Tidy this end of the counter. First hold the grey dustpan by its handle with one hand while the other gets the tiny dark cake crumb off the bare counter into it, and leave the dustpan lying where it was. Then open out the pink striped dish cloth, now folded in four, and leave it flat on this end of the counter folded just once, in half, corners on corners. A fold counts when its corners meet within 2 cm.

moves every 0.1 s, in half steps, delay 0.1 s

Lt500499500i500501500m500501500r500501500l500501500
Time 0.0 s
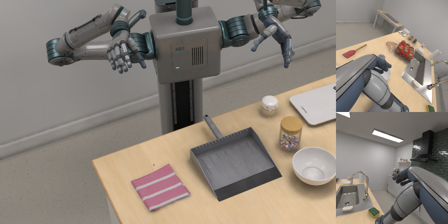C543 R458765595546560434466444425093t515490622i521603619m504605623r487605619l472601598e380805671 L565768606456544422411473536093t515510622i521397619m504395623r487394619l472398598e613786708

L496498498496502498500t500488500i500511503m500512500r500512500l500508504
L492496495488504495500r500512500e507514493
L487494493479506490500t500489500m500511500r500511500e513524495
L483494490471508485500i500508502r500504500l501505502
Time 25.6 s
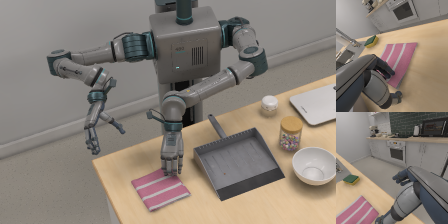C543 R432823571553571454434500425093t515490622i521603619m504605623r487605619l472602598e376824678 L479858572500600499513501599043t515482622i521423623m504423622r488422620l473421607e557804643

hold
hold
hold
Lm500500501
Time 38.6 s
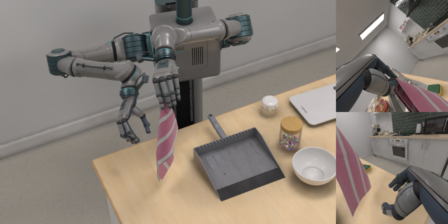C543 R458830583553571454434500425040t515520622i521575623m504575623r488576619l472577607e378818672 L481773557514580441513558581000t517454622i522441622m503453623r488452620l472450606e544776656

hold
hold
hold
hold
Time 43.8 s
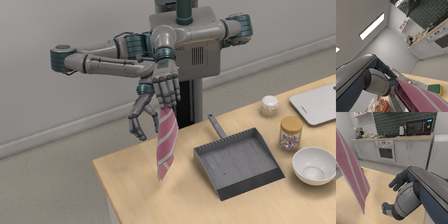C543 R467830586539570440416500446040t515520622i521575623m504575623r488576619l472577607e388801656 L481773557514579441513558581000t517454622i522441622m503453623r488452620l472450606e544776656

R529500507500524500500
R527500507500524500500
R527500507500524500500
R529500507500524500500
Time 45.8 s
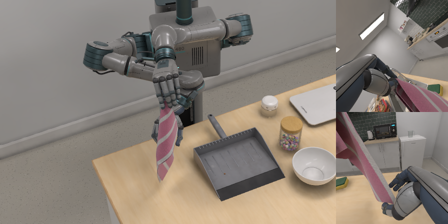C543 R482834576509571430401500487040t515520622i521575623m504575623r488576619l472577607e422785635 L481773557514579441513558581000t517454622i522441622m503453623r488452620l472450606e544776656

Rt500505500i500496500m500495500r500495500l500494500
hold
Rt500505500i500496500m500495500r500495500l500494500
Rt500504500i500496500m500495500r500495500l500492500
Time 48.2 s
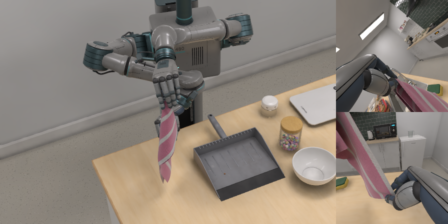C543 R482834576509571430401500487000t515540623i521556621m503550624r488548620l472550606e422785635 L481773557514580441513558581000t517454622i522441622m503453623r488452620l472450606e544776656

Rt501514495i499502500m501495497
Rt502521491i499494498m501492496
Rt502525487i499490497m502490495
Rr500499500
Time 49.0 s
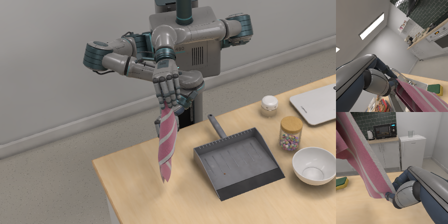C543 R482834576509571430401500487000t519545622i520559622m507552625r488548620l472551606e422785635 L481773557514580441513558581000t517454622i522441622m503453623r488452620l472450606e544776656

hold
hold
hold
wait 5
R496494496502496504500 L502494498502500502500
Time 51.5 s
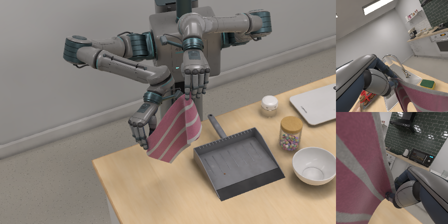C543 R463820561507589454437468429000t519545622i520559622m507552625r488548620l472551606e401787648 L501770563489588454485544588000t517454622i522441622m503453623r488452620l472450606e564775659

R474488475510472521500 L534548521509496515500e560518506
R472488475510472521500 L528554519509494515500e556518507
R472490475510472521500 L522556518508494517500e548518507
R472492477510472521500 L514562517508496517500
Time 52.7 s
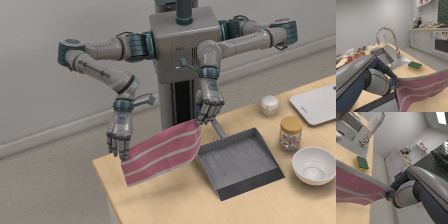C543 R446816547486595472504472404000t519546622i520559622m507552625r488548620l472551606e396793650 L505805571463586465464522591000t517454621i522441622m503453623r488452620l472450606e585787660

R483500484507482515500 L486532497505496511500
R483500486505484513500 L486530497505498511500
R485500487505484511500 L488528497503498508500e499516490
R491502489505486511500e512474503 L490522497501498506500
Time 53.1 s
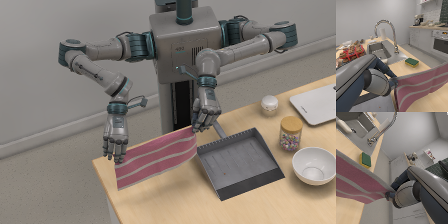C543 R443816544480595474519478404000t519546622i520559622m507552625r488548620l472551606e397792649 L502812570458584467461516591000t517454621i522441622m503453623r488452620l472450606e584789658

R491500491505490509500e519452514 L490516497503498506500
R490494497e513464513 L496510500
R494496499e505486507 L500502502500500502500
L500500500
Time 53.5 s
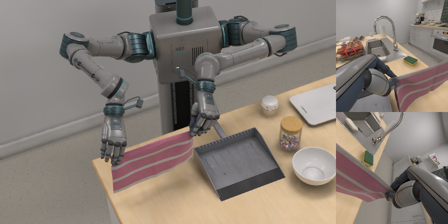C543 R441815543478594475524481405000t519546622i520559622m507552625r488548620l472551606e399786651 L501814570455583467460514590000t517454621i522441622m503453623r488452620l472450606e584791657

hold
R500502500
hold
hold
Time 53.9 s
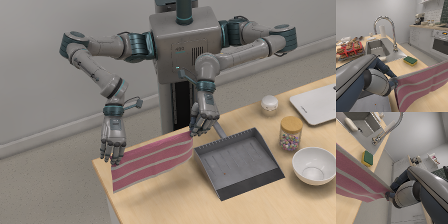C543 R441815543478594475524481405000t519546622i520559622m507552625r488548620l472551606e399785651 L501814570455583467460514590000t517454621i522441622m503453623r488452620l472450606e584791657

hold
hold
hold
hold
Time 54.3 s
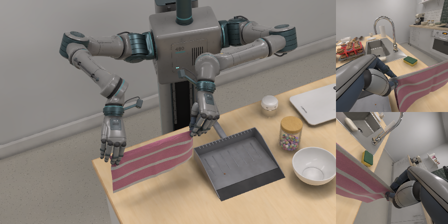C543 R441815543478594475524481405000t519546622i520559622m507552625r488548620l472551606e399786651 L501814570455583467460514590000t517454621i522441622m503453623r488452620l472450606e584791657

R503520494498498500500 L505520494492500497500
R505542486 L507540489484500494500
R508554481498500500500 L508554485483500492500
R508556481498500500500 L507558487483500492500
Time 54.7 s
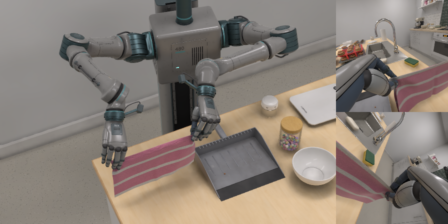C543 R442823540478594474524480405000t519546622i520559622m507552625r488548620l472551606e399788650 L502821567458582460460523589000t517454621i522441622m503453623r488452620l472450606e585793657

R503554494496500500500 L504554498486500495500e509528493
R495548512494500497500 L497548514492500497500
R485532533 L487530533
R477518548 L479516548498500500500
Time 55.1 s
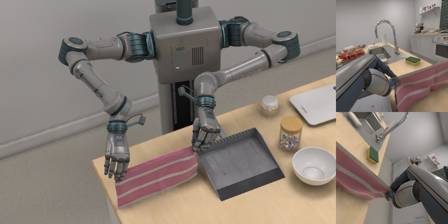C543 R441833542479594472524477406000t519546622i520559622m507552625r488548620l472551606e395792651 L501832569461580455461530587000t517454621i522441622m503453623r488452620l472450606e587797656

R476508556498498500500 L477506554
R476508558 L476508556
R477512554498500498500 L477512554e494494499
R477520548 L477518548e492502495
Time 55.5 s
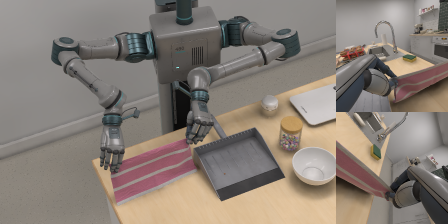C543 R436835554480593470525475406000t519546622i520559622m507552625r488548620l472551606e386799661 L496834581461579454461531587000t517454621i522441622m503453623r488452620l472450606e587796657

R480530544496500498500 L480528544e491504493
R482538542494500497500 L482536540e489506491
R484540541494500497500 L482542540e487508489
R484542541496500498500 L480542540e485508488
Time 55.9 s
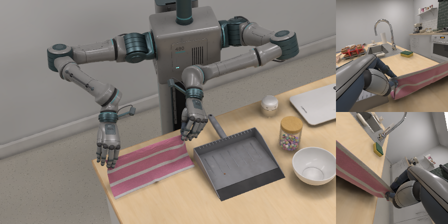C543 R432842563481592466524471407000t519546622i520559622m507552625r488548620l472551606e379814670 L492841591461580454461531587000t517454621i522441622m503453623r488452620l472450606e585797655

R482542540496500498500e486588545 L482542540e483508488
R482542542494500497500e491582551 L482540540e481510486
R482542542494500497500e496570558 L482540540e479510486
R482540540494500497500e500564558 L482540540e475514484
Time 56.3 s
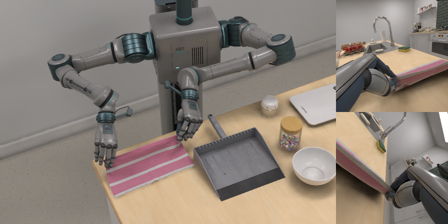C543 R428851572483591462523466409000t519546622i520559622m507552625r488548620l472551606e377832681 L488850599461580454461531587000t517454621i522441622m503453623r488452620l472450606e581799652

R484536537e503548555 L482536536e479520484
R487530531498500500500e504528547 L485528531e487540485
R492518517e501512528 L492518519e497540490
hold
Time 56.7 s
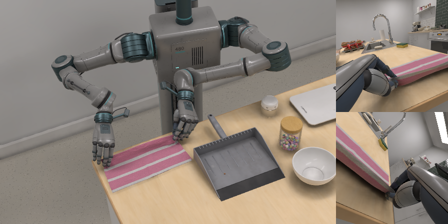C543 R424857579483590460523464410000t519546622i520559622m507552625r488548620l472551606e377840690 L485856606461580454461531587000t517454621i522441622m503453623r488452620l472450606e578805649

hold
hold
R500502500
Rt498515492i500494498m498493495r500504500l499503501 Lt500486492i499508498m502502498r499497500l499497501
Rt497498498i500501500m498503498r499512501l499510502 Lt499502498i499500500m501491500r499491501l499489502
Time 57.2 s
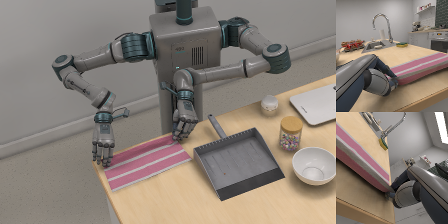C543 R425858579483590460523464409000t519546622i520559622m506552625r488549620l472551607e377840690 L485856606461580454461531587000t517454621i522441622m503453623r488451620l472449606e578806649

Rt496484500i501508501m498514499r500518500l500516502 Lt498516500i499493500m500486499r500483500l500484502
Rt496481501i501508501m499514499r500513500 Lt497520501i499491500m501483500l500487501
Rt497483501i500507501m499514499r501509499l501506500 Lt498518502i500492501m501484500l500490500
Rt499492500m499506499r500505500l501505500 Lt499508501i500497501m501492501r500495499l501495500
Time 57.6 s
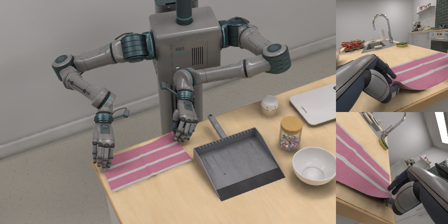C543 R425858579483590460523464410021t515531621i521567623m504566623r487566620l472566608e377840690 L485856606461580454461531587023t515471622i521432623m504435623r488435620l472433608e578806649

Rt500494501i500501500m500502500r500503500 Lt500502500m500497500l501495500
hold
Rl500502500 Lt500499500r500499500
Rt501495501l500501500
R500502500
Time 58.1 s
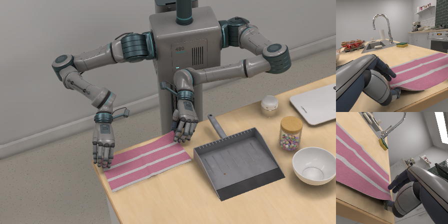C543 R425857579483590460523464409025t515528621i521568623m504568623r488568620l473571608e377840690 L485856606461580454461531587026t515473622i521432623m504432623r487432619l473428608e578806649

hold
R500500500t501491501i500504500m500504500r500504500l500504500 L500498500t500503500i500497499m500497500r500497500l500499500
R498484500t501484501i500509500m500509500r500510500l500509499 L502484500t500509500i500490500m500490500r500490500l500492499
R494464497t501483501 L504464500t500509500m500491500
R490448499t500493500 L508452503500500498500i500494500
R488442503500500498500t500502500e494478499 L510450505498502498500
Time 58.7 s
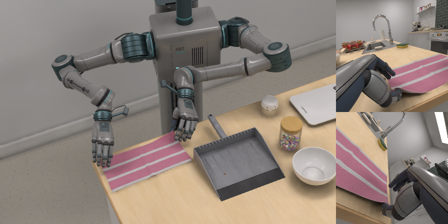C543 R424852578483590460523464409049t516513622i521576623m504577623r487578620l473579607e377838689 L486851606461580454461531587042t515481622i521423623m504423623r487423619l473421607e580802650

R481442512500500496500e490458515 L509456507498508496500
R474450524502502496500t500504500e491448529 L511468507499512492500
R471452529502502496500e492440543 L513474507497514492500
R471452531503502494500e495436548 L515478508497516490500
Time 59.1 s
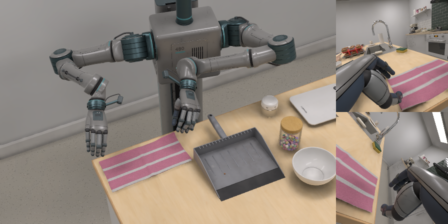C543 R419841582486591461521465409045t515517622i521577623m504577623r487578620l473580607e375828695 L488842607462581456468533589045t515482622i521423623m504422623r487422619l473420607e585799655

R469452533505502494500 L517480508497518488500
R466450535503502494500e510414565 L517480508497520488500e540506526
R469456533503500494500e521394568 L519478510495524485500
R475460530502500496500e532390565 L525476512496528483500
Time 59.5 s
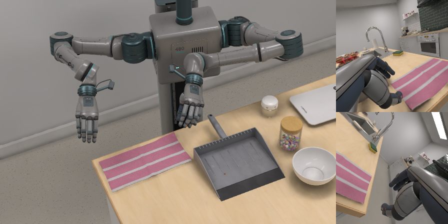C543 R413831589490593464519466408045t515517622i521577623m504577623r487578620l473580607e377810708 L492838609463583459484538591045t515482622i521423623m504422623r487422619l473420607e594799661

R488474517e527426537 L527472513496530482500
Re513468513 L527472513496530480500
L525474512496530482500
R498502498 L523474512496532482500
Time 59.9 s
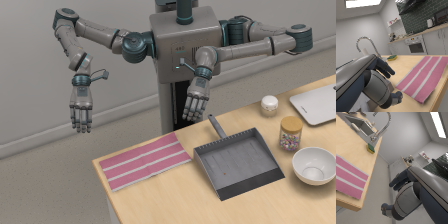C543 R411826592490593464519467408045t515517622i521577623m504577623r487578620l473580607e380800713 L498832612467587464510542590045t515482622i521423623m504422623r487422619l473420607e604799671

L525472514496532482500
L525474514496528482500
L519478510495522485500
L512486505497516490500
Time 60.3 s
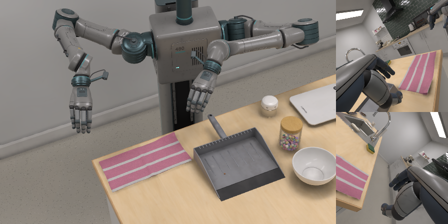C543 R411826592491593464519466408045t515517622i521577623m504577623r487578620l473580607e380801713 L503826616471590467535542584045t515482622i521423623m504422623r487422619l473420607e610799680

L506492503499508494500
hold
hold
hold
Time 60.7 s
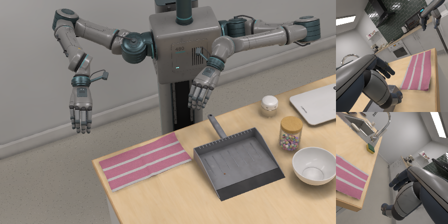C543 R411826592491593464519467408045t515517622i521577623m504577623r487578620l473580607e380801713 L504825616473591468541541581045t515482622i521423623m504422623r487422619l473420607e610799681

hold
hold
hold
hold
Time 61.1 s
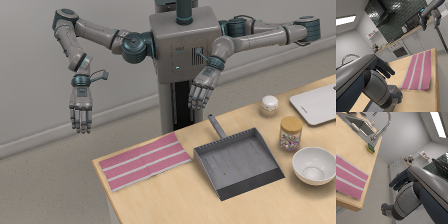C543 R411826592491593464519467408045t515517622i521577623m504577623r487578620l473580607e380801713 L504825616473591468541541581045t515482622i521423623m504422623r487422619l473420607e610799681

hold
hold
hold
hold
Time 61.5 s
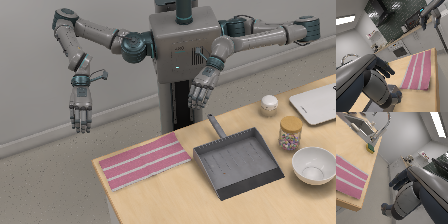C543 R411826592491593464519467408045t515517622i521577623m504577623r487578620l473580607e380801713 L504825616473591468541541581045t515482622i521423623m504422623r487422619l473420607e610799681

done
